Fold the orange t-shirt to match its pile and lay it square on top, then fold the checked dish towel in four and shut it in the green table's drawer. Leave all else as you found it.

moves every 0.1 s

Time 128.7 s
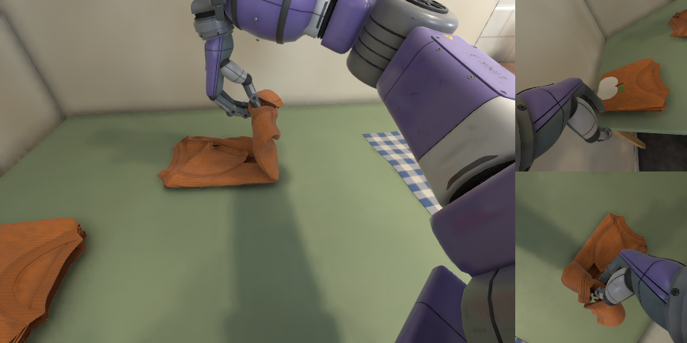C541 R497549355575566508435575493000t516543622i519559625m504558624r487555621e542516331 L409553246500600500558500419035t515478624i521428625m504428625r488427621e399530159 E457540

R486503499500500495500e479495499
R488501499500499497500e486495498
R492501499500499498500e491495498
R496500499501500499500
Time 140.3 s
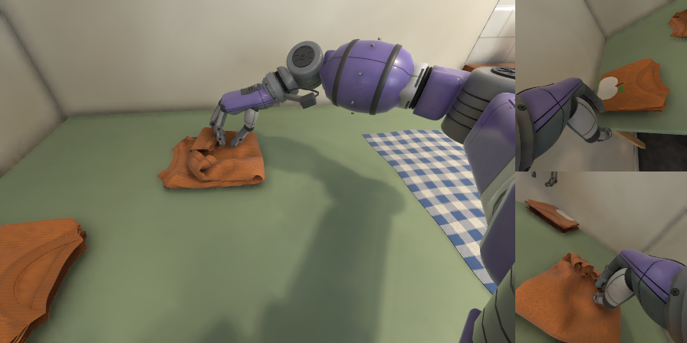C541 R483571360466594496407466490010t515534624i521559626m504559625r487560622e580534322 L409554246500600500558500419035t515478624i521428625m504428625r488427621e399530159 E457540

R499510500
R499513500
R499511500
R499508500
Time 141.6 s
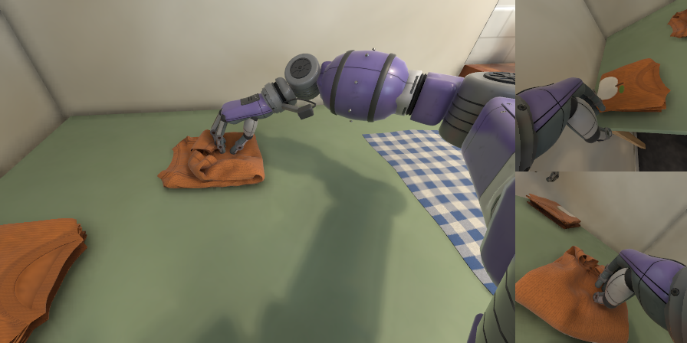C541 R482576360466594496407466490009t515535624i521559626m504559625r487560622e579536323 L409554246500600500558500419035t515478624i521428625m504428625r488427621e399530159 E457540

hold
hold
Rt499498501
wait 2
Rt500497501
R499501500500500501500t500495500i500502500m500503500r500503500
R498501500499500501500t500497500i500501500m500500501r501500500
R498501500499500501500t500492500i500504500m500504500r500504500
R498501500t500495501i500501500m500501500r500501500
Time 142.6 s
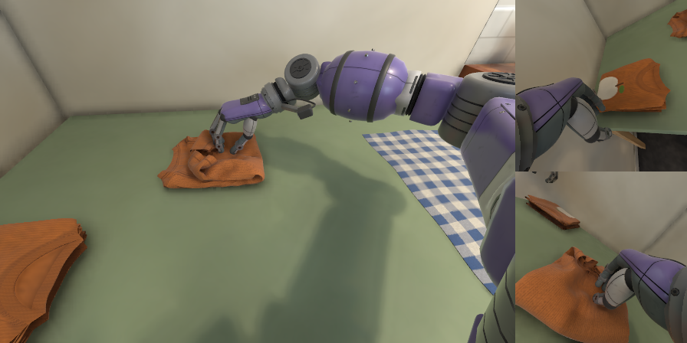C541 R482576360465594496407465490014t515532624i521561626m504561626r488561621e579536323 L409554246500600500558500419035t515478624i521428625m504428625r488427621e399530159 E457540

R498501500500500501500t500491500i500505500m500505500r500505500
R497501500500500502500t500494501i500501500m500501500r500501500
R497501500t500490500i500505500m500505500r500506500
R498501500500500502500t500494501i500501500m500501500r500501500
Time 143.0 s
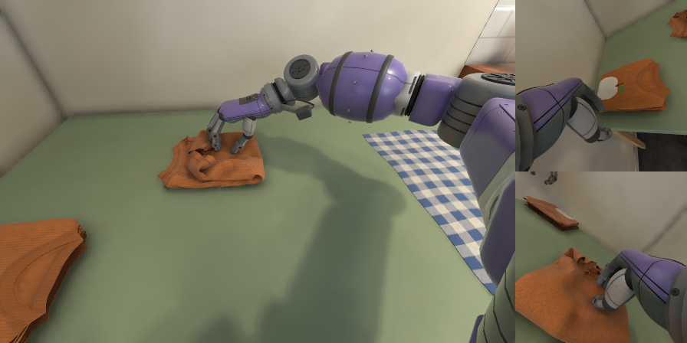C541 R481575359463593496408463490022t515527624i521565626m504564625r488565621e579536323 L409553246500600500558500419035t515478624i521428625m504428625r488427621e399530159 E457540

R498501499t500489500i500505500m500506500r500506500
R498501499t500493500i500501500m500502500r500501500
R498501500499500501500t500489500i500506500m500506500r500506500
R498501500499500502500t500492501i500502500m500502500r500502500
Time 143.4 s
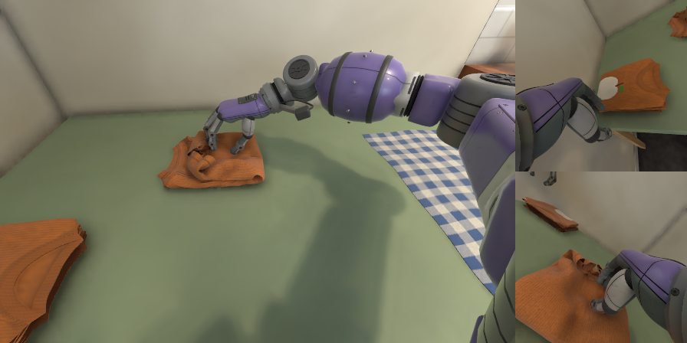C541 R480575359462592496408462490032t515522624i521569626m504569625r488570621e579536323 L409554246500600500558500419035t515478624i521428625m504428625r488427621e399530159 E457540

R499501500500500502500t500489500i500506500m500505500r500505500
R499501500500500502500t500492501i500502500m500502500r500502500
R498501500500500502500t501489500i500505500m500505500r500505500
R498501500500500502500t501491501i500501500m500502500r500502500
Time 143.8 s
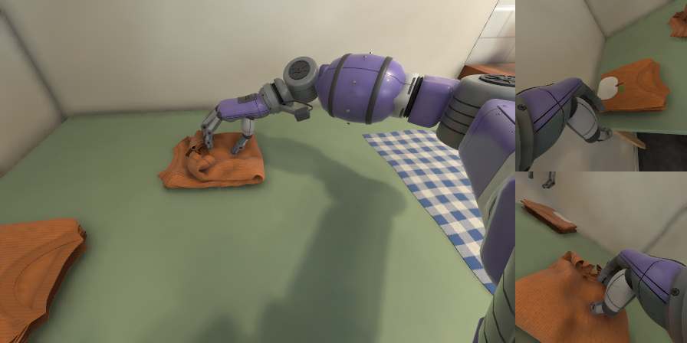C541 R479574359459591495409459490042t515517624i521574626m504574625r488574621e579537323 L409554246500600500558500419035t515478624i521428625m504428625r488427621e399530159 E457540

R499501500499500502500t501488500i500505500m500505500r500505500
R499501500499500503500t501492500i500501500m500501500r500501500
R499502500t501488500i500505500m500505500r500505500
R499502500500500503500t501492500i500502500m500501500r500502500
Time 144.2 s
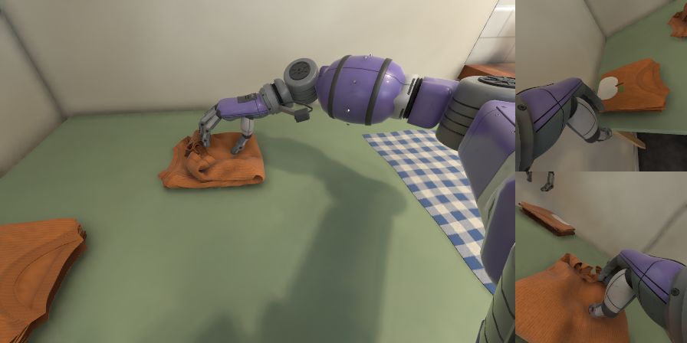C541 R478574359456590495411456490050t515512624i521578626m504578625r487578622e579537323 L409554246500600500558500419035t515478624i521428625m504428625r488427621e399530159 E457540

R499501500500500503500t501488500i500505500m500505500r500505500
R499501500499500503500t501491500i500501500m500501500r500501500
R498501500499500503500t501488499i500505500m500505500r500505500
Rt501491500i500502500m500502500r500502500
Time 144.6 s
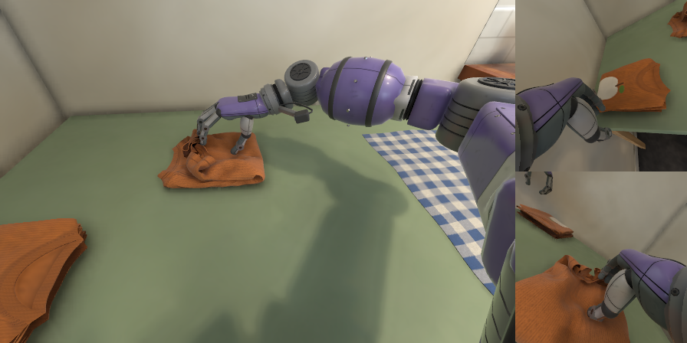C541 R477573359453588494413452491059t515508624i521582626m504582625r487582622e579538323 L409554246500600500558500419035t515478624i521428625m504428625r488427621e399530159 E457540

R499502499500500502500t500488499i500506500m500506500r500505500
R499501499500500502500i500503500m500503500r500503500
R499502500500500502500t501488499i500505500m500505500r500505500
R499502500
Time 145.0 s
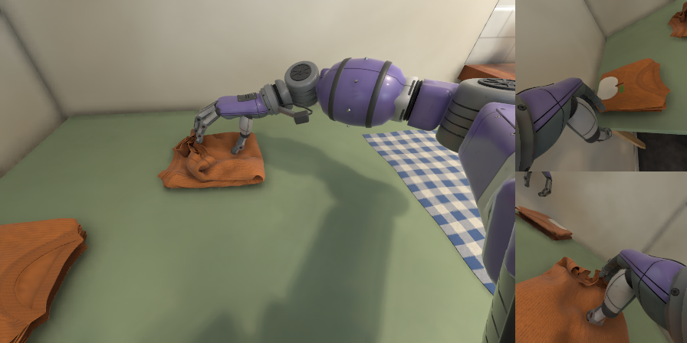C541 R476572359451587495414450490069t515503624i521587626m504587625r487587622e579538323 L409554246500600500558500419035t515478624i521428625m504428625r488427621e399530159 E457540

R498502500t501488499i500504500m500505500r500505500
R498502500m500503500r500503500
R498502500t501487498i500504500m500504500r500504500
R499502500500500499500
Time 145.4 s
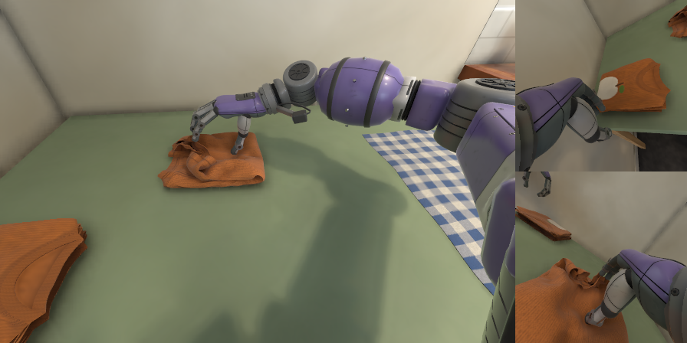C541 R475572359450587495414450490078t515499624i521592626m504592625r487592622e578538323 L409554246500600500558500419035t515478624i521428625m504428625r488427621e399530159 E457540

R498502500500500498500t501487498i500504500m500504500r500504500
R498502500500500497500t501490498m500502500r500502500
R497502499500500497500t501489498i500504500m500504500r500504500
R497502499500500497500t500492498
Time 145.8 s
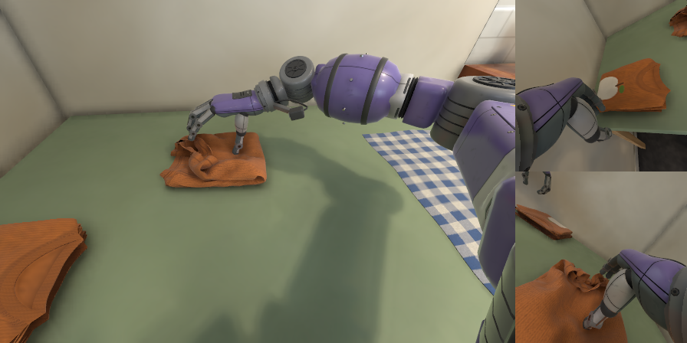C541 R475571359454589495412454490089t516491624i521596626m504596625r487596622e577537324 L409554246500600500558500419035t515478624i521428625m504428625r488427621e399530159 E457540

R497502500500500496500t500491498i500504500m500504500r500504500
R497502500500500496500t500494498r500503500
R497502500500500495500t500494498i500503500m500504500r500504500
R497502499501500495500t500497499i500501500m500502500r500502500
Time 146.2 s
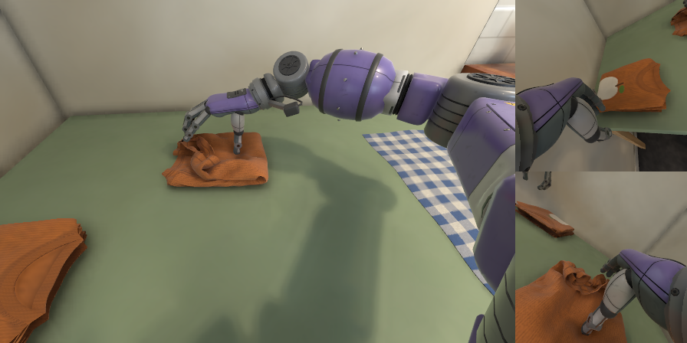C541 R473571359458591495410458490096t515486622i521600626m504599626r487600622e575537325 L409554246500600500558500419035t515478624i521428625m504428625r488427621e399530159 E457540

R496501500501500494500t500496498i500503499m500504500r500504500
R496501500501500494500t500500499i500501500m500501500r500501500
R495501500500500494500t501498499i500504499m500504500r500504500
R495502499500500494500t501500500
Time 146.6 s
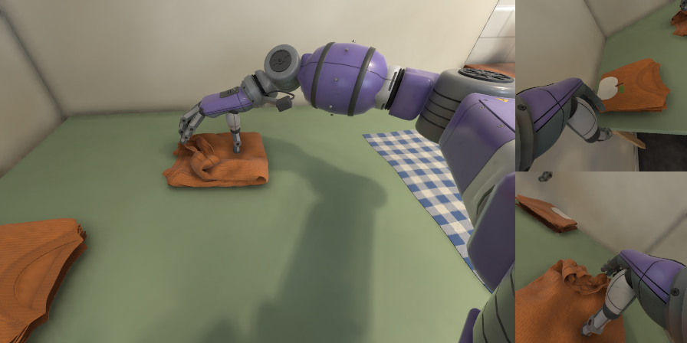C541 R472572358468595496406467490096t515484621i521604625m504603626r487604622e572536326 L409553246500600500558500419035t515478624i521428625m504428625r488427621e399530159 E457540

R496501499501500495500t501501501
R499500500501500497500t502504501
Rt501505502
Rt500505501
